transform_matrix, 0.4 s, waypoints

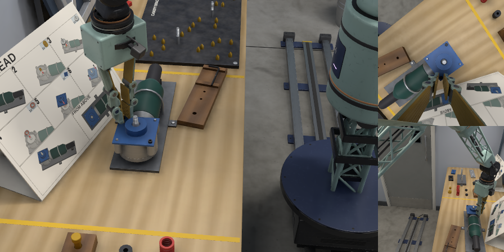R 731 484 103, 0 0 -100, 70 72 0, 16. Camera 485 1420 889, 7 -75 -66, -100 -9 0
matrix: -0.719 0.695 -0.003 0.731 0.695 0.719 -0.001 0.484 0.001 -0.003 -1.000 0.103; gripper: 0.016

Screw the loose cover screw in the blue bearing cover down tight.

matrix: -0.993 0.114 0.003 0.730 0.114 0.993 0.000 0.484 -0.003 0.001 -1.000 0.103
